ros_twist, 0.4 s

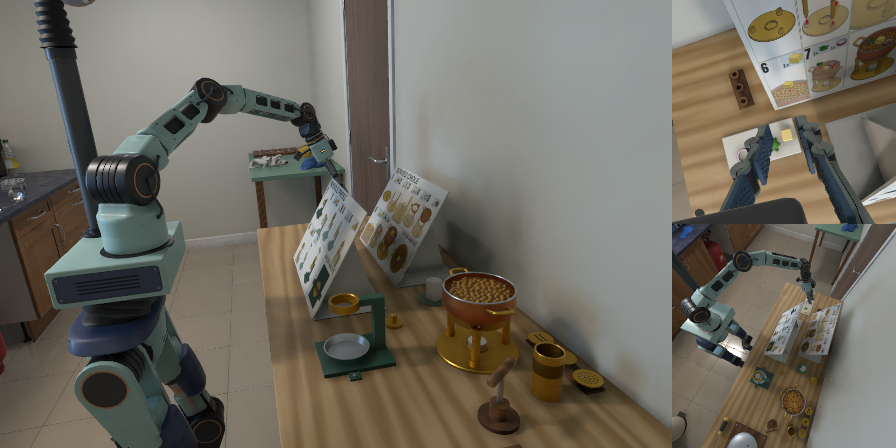R 588 486 210, 42 -2 -91, -4 -100 0, 32. Base. Camera 297 -967 565, 17 93 -31, 98 -20 -6

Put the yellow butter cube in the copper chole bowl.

twist: {linear: {x: -0.013, y: 0.024, z: -0.192}, angular: {x: 0.01, y: -0.09, z: -0.01}}
gripper: {position: 0.032}
cmd_vel: {linear: {x: 0.000, y: 0.000}, angular: {z: 0.000}}
